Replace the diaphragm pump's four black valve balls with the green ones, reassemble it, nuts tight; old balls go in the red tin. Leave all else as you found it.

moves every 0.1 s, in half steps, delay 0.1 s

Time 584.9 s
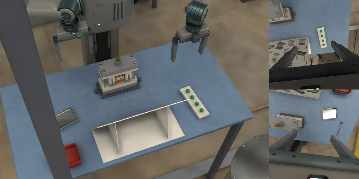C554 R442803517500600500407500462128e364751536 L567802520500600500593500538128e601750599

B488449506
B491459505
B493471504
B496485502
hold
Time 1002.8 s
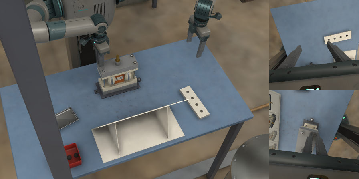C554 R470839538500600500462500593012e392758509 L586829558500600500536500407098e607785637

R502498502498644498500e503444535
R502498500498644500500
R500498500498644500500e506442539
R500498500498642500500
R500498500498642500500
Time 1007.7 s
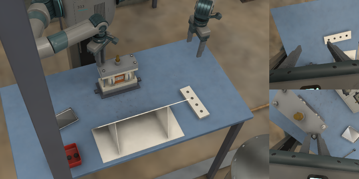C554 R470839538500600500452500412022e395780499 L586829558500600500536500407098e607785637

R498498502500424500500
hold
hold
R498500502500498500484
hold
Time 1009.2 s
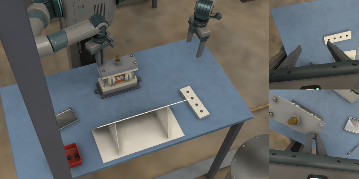C554 R470839537500600500419500441012e394777500 L586829558500600500536500407098e607785637

R497500504498644500500
R497500504500642500500e492452517
R497500504500642500500
R499500504500642498500
R499500504500644498500e495454521
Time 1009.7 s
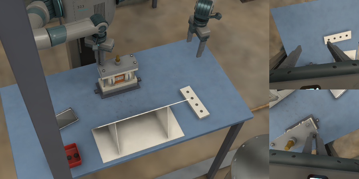C554 R470839537500600500407500537012e393767504 L586829558500600500536500407098e607785637

R500500502500644498500
R500500502500644500500
R500500502498642500500e498450528
R500500502498642500500
R502500502498642500500
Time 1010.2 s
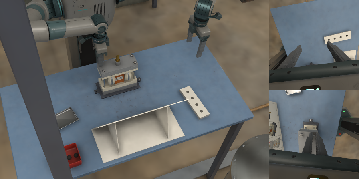C554 R470839538499600500481499598012e392758508 L586829558500600500536500407098e607785637

R502498500498644500500e503446533
R500498500498644500500
R500498500498644500500e506440541
R500498500498644500500
R500498500498642500500
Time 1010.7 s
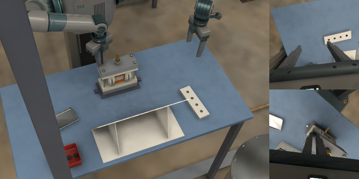C554 R470839538499600501573500568012e392747516 L586829558500600500536500407098e607785637

R500498498498642500500e517438551
R500498498496642499500
R500498498496644499500
R498498498498620502500
R498498498498576500500
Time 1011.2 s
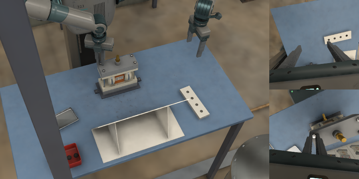C554 R470839538500600501597500475012e394734526 L586829558500600500536500407098e607785637

R498498498498536500500
hold
hold
hold
R498498498498498500510
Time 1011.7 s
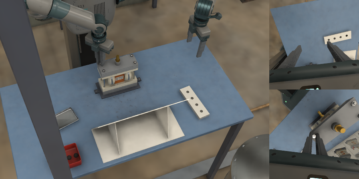C554 R470839538500600501588500452012e396730530 L586829558500600500536500407098e607785637

hold
hold
hold
R495498503500492500500
R495498503500454500500
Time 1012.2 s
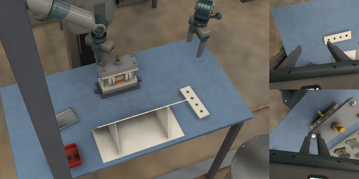C554 R471839537500600500588500453022e396730530 L586829558500600500536500407098e607785637

R496500501500412500500
R498500502500378500500
R498500500500364500500e488562444
R498498500500358500500
R498498502500358500500
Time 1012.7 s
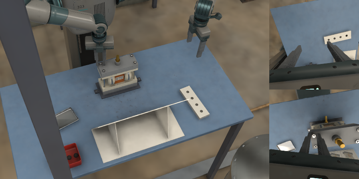C554 R470839538500600500598500518022e394737523 L586829558500600500536500407098e607785637

R498498502500356500500e493562452
R496500501500358500500
R496500501500356500500
R498500502502358500500e499560462
R498500502502358500500
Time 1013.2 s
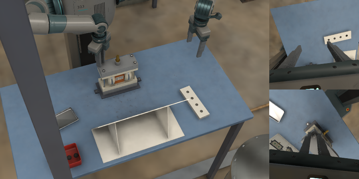C554 R470839538500600500537500593022e392749514 L586829558500600500536500407098e607785637

R498500502502358500500
R498500502500356500500e501554468
R498498502500356500500
R498498502500356500500
R498498502500358500500e507550477
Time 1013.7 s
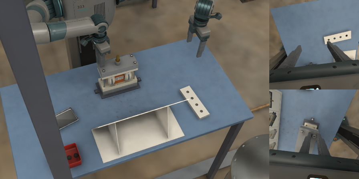C554 R470839538500600500441500581022e392760507 L586829558500600500536500407098e607785637

R498500502502358500500
R498500500502358500500e507546481
R496500501502356500500
R496498501500356500500
R496500501500356500500e510548483
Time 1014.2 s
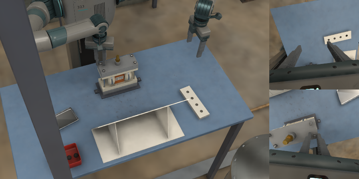C554 R470839538500600500400500494022e393770503 L586829558500600500536500407098e607785637

R498498502500358500500
R498500502500358500500
R498498502500358500500e512546486
R498500502500356500500
R498498502500364500500
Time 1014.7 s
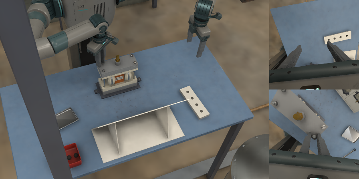C554 R470839538500600500452500413022e395780500 L586829558500600500536500407098e607785637

R498500502500402500500e509530493
R498500502500446500500
hold
R496498501500494500484
hold
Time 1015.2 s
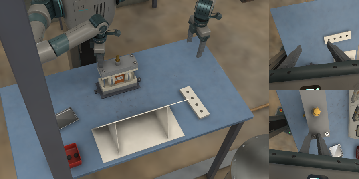C554 R470839538500600500503500400021e397785498 L586829558500600500536500407098e607785637

hold
hold
R496498501500508500500
R496498501500544500500
R496498501500588500500
R496498501498622500500e491464509
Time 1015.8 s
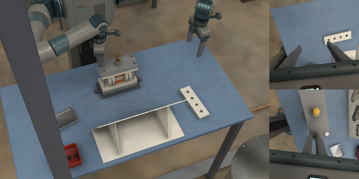C554 R470839538500600500498500400012e396785498 L586829558500600500536500407098e607785637

R496498501498636500500
R498498502500640500500e490454513
R498498502500642500500
R497498504500642500500
R497498504500642500500e492458515
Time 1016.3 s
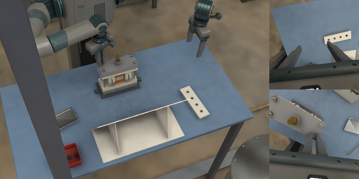C554 R470839537500600500420500440012e394777500 L586829558500600500536500407098e607785637

R497498504500642500500
R497498504500642500500e493454519
R497498504500642500500
R499498504500642500500e495452520
R499498504500642500500
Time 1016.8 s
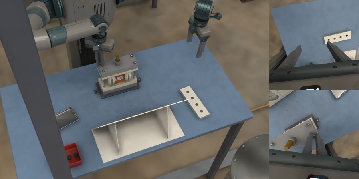C554 R470839537500600500406500535012e393767504 L586829558500600500536500407098e607785637

R499498504498640500500
R500498502498640500500e497452524
R502498502498642500500
R502498502498642498500e500446530
R502498502498642498500
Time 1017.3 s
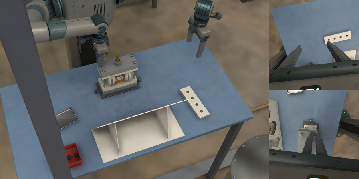C554 R470839538499600500488500599012e392756510 L586829558500600500536500407098e607785637

R502498500498642498500e503444535
R502498500498642500500
R502498500498642500500
R500498500498642500500e510444544
R500498498498642500500
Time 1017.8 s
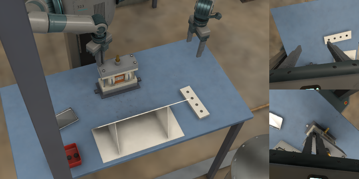C554 R470839538499600501570500571012e392747515 L586829558500600500536500407098e607785637

R500498498498642500500
R500498498498642500500e520438555
R500498498498634500500
R498498498498598502500
hold
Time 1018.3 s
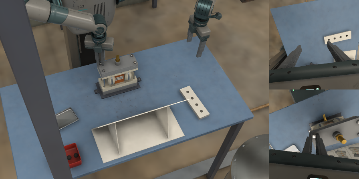C554 R470839538500600501598500481012e394735525 L586829558500600500536500407098e607785637

hold
hold
hold
hold
R498498498498502500510
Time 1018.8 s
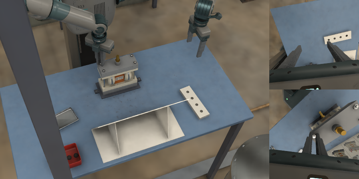C554 R470839538500600501591501459012e396732529 L586829558500600500536500407098e607785637

R498498498498502500509
hold
hold
R497498504500480500500
R497498504500442500500
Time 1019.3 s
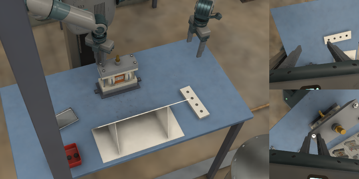C554 R470839537500600500591500458021e396731529 L586829558500600500536500407098e607785637

R498498502502406500500
R496500499502386500500
R496500499500378500500e487556450
R496500501500378498500
R496498501500398498500
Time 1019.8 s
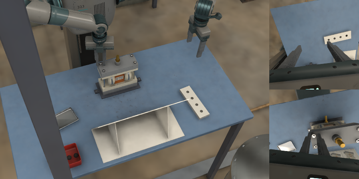C554 R470839537500600500597500523021e393741520 L586829558500600500536500407098e607785637

R498498502500434500500
hold
hold
R498500502500498500485
hold
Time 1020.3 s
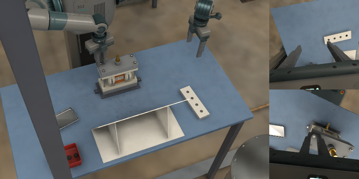C554 R470839538500600500582500557021e393745517 L586829558500600500536500407098e607785637

hold
hold
R498498502500514498500
R498498502500538500500
R498498502500560500500e507474519
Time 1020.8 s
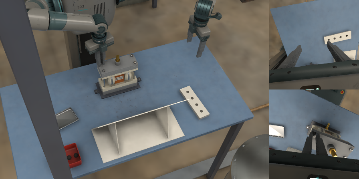C554 R470839538500600500585500553013e392744517 L586829558500600500536500407098e607785637

R498498502500574500500
R498498502500566500500
R498498502500544500500
hold
hold
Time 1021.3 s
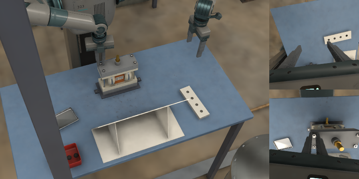C554 R470839538500600500598500519014e393740521 L586829558500600500536500407098e607785637

hold
hold
R498498502498500498510
R498498502498500498508
hold
R498500502500500500500
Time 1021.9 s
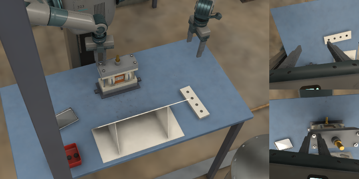C554 R470839538500600500599500517024e393739521 L586829558500600500536500407098e607785637

R494486499500492500500
R488464496500480500500
R467452489500456500500
R436460479500428500500
R408482469500404500500e395556469
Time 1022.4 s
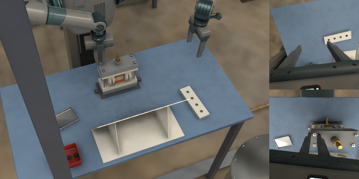C554 R469835537500600500596500527022e390739521 L586829558500600500536500407098e607785637

R391508460502390500500e382574465
R385526455502384500512e380586467
R387538458500382502500e383594471
R387542458500382502500e383596481
R389544460500382500500e386598492
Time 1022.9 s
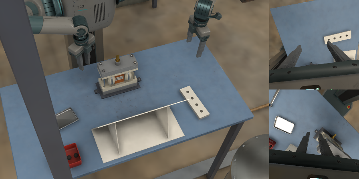C554 R449836529500600501554499584034e366753515 L586829558500600500536500407098e607785637

R387544458500382500500e382596503
R387546458500380500500e385594514
R387546458500380500500e387590524
R389546460500380502500e393588531
R391546460500382502500e398586538
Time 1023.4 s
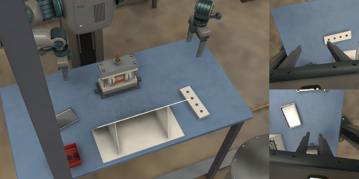C554 R427845520501600500473500596034e342773516 L586829558500600500536500407098e607785637

R393546460498384502500e402578547
R393544460498386500500e411572554
R393544460500386500500
R395542461500388500500
R396542461500388502500
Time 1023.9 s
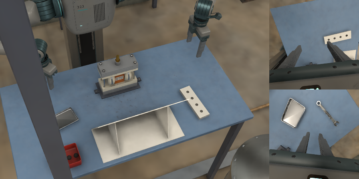C554 R405855511501600500412501547034e321789526 L586829558500600500536500407098e607785637

R400540463498394502500
R410538467498402502500
R425530473498420502500
R454518483500448502500
R477508493
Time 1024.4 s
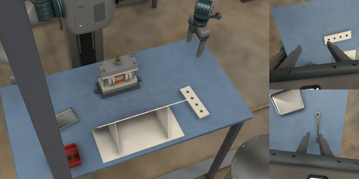C554 R386863504501600500403501477034e308801539 L586829558500600500536500407098e607785637

hold
hold
R500498502498500500500
hold
hold
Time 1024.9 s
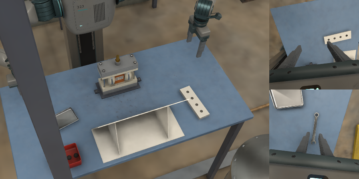C554 R383864503500600500406500466034e307802540 L586829558500600500536500407098e607785637

R498516502
R496536501500498500500
R496562501500496500500
R496578501e500510500
R498582502500496500500
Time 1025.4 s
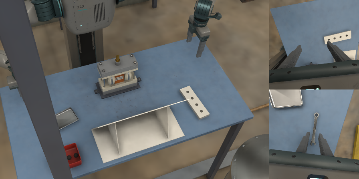C554 R382869502500600500406500465034e306803540 L586829558500600500536500407098e607785637

R498576502
R499560504
R499544504
R500526502
hold
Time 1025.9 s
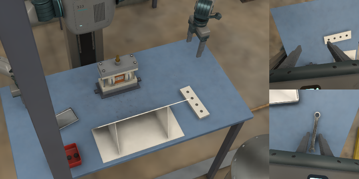C554 R382884503500600500407500464034e307805540 L586829558500600500536500407098e607785637

hold
hold
R500498502500500500466
hold
hold
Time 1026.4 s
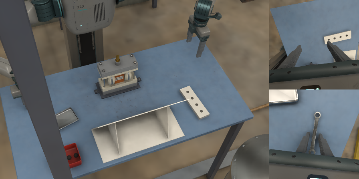C554 R382885502500600500407500464019e307806540 L586829558500600500536500407098e607785637

hold
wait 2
R502470502
R508442503500502500500
R531414508500516500500
R560404517500532500500
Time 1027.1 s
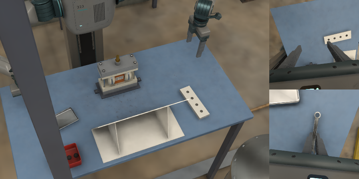C554 R383879503500600500406500466012e307804539 L586829558500600500536500407098e607785637

R588404523500546500500e553446439
R605406527500554500500
R615410531500556500500
R619412531500556500500
R619414531500558500500e601420428
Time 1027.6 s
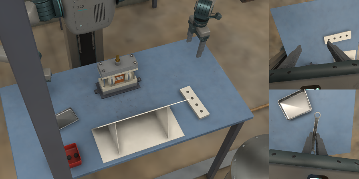C554 R401862507500600499400500497012e317795529 L586829558500600500536500407098e607785637

R619414531500558498500e608416437
R619414531500558498500e611412445
R619414531500558498500e614414454
R619414531500558498500e617414462
R621418531500558498500e621414471
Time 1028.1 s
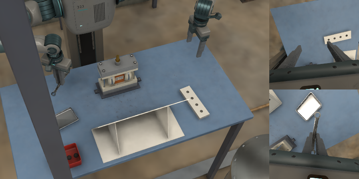C554 R426845513500600500407500536012e339778516 L586829558500600500536500407098e607785637

R623426532500556498500e626418478
R623438532500554500500e628424484
R609472530500548500500e615446484
R589504525500540498500e595470485
R554532516500526498500
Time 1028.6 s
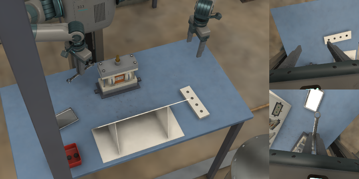C554 R450833519499600500427499568012e364761511 L586829558500600500536500407098e607785637

R525540508
R504530503
hold
hold
hold
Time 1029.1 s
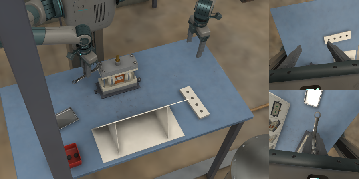C554 R455839520500600500433500574012e371761509 L586829558500600500536500407098e607785637

hold
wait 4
R496500501
hold
hold
R505498495500488500500
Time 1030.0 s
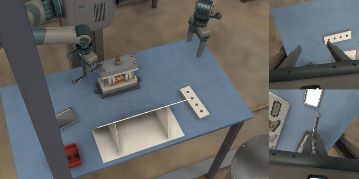C554 R455839520500600500433500574012e371762509 L586829558500600500536500407098e607785637

R514498490500476500500
R522498485500466500500
R522498485500464500500
R516498488498474500500
R507498495
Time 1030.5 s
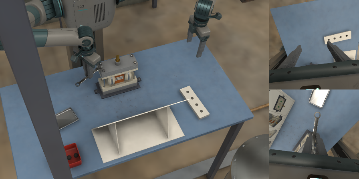C554 R458839518499600501422499563012e374763508 L586829558500600500536500407098e607785637

hold
hold
R498498502
hold
R497498504500498500500
R497498508
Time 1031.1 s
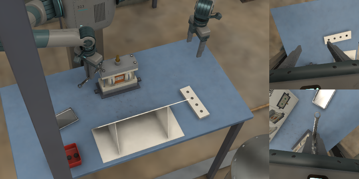C554 R459839517500600500419500558012e375764507 L586829558500600500536500407098e607785637

R496498512
R494498515
R496498516
R498498516
R501498510
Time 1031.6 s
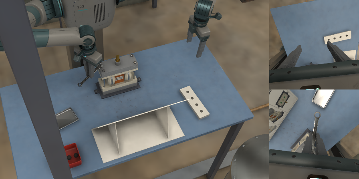C554 R459839519500600500418500558012e375764507 L586829558500600500536500407098e607785637

R501498506
hold
hold
hold
R499498508
R500498512
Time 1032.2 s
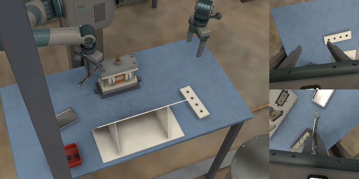C554 R459839520499600500418500557012e376763507 L586829558500600500536500407098e607785637

R502498514
R499498510500502500500e504494503
R490498511500516498500e495490507
R482498516500532498500
R475498521500546498500
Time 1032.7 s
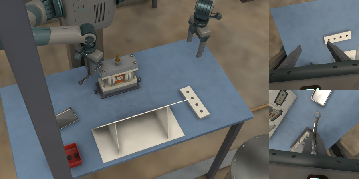C554 R459839522500600500421500561012e376762508 L586829558500600500536500407098e607785637

R474498525500550500500
R474498529502552500500
R475498531502554500500
R477498533502554500500e490478515
R479498533502554500500
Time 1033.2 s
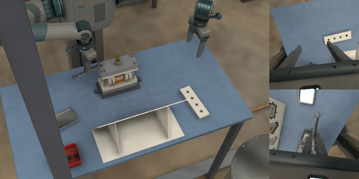C554 R454839527500600499448501586012e372758511 L586829558500600500536500407098e607785637

R481498536502554500500
R485498536502556500500
R486498538502556500500
R488498539502556500500
R492498539502556500500e508470517
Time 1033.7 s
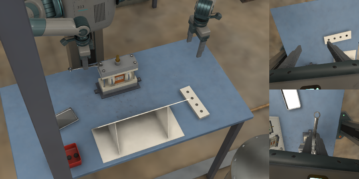C554 R452839533500600499478501598013e371754513 L586829558500600500536500407098e607785637

R494498540502556500500
R498498540502556500500
R500498542502558500500
R502498541504558501500
R506498541504558501500
